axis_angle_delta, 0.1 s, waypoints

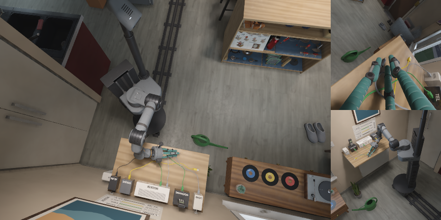R 565 -48 30, 57 65 -50, 33 38 86, 25. Base. Camera 567 -62 1368, -23 13 -96, 66 75 -6

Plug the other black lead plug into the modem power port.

position: 0.0 -0.1 -0.6; rotation: -0.36 -0.11 -0.93 0.1
base: 0.0 0.0 0.0
